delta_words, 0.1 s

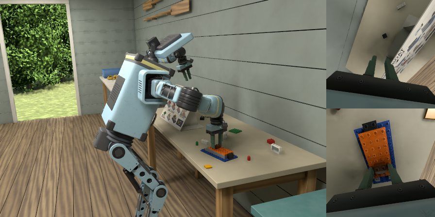R 269 565 1469, 0 100 0, -85 0 -53, 40. L 181 289 2173, 30 95 10, -80 30 -52, 24. Base. Camera 615, -1 23 97, 100 4 0

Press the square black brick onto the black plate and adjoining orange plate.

R up 8 open 5 L right 0 B500500500
